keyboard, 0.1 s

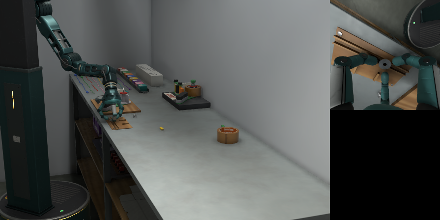R -266 714 2342, -1 100 0, -30 0 95, 39, tips 0 -28 137, 24 14 137, -24 14 137. Base. Camera 1526, 0 27 96, 100 0 0

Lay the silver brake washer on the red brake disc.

-
